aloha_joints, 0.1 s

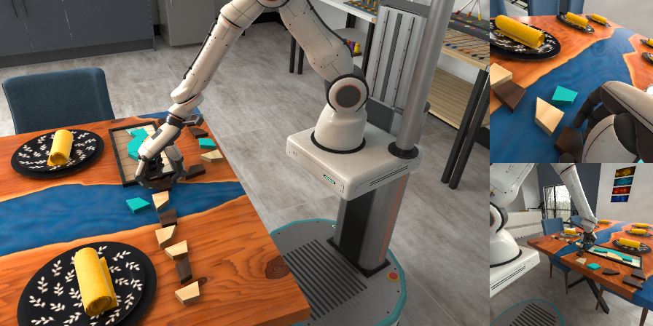R joints 38 33 115 -90 -36 87, 574 -218 13, 2 25 -97, 100 -7 1, 29, tips 23 31 156, 23 102 157, 9 62 105, -14 57 94, -30 55 84. Torso joints 504. Base. Camera 897 762 798, -44 -69 -57, -84 54 0
[0.668, 0.568, 2.014, -1.564, -0.625, 1.527, 0.22, 0.023, 0.031, 0.156, 0.023, 0.102, 0.157, 0.009, 0.062, 0.105, -0.014, 0.057, 0.094, -0.030, 0.055, 0.084, 0.504, 0.000, 0.000, 0.000]

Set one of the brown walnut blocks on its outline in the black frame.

[0.668, 0.569, 2.015, -1.561, -0.624, 1.524, 0.21, 0.023, 0.034, 0.155, 0.023, 0.099, 0.157, 0.009, 0.062, 0.105, -0.014, 0.057, 0.094, -0.030, 0.055, 0.084, 0.504, 0.000, 0.000, 0.000]
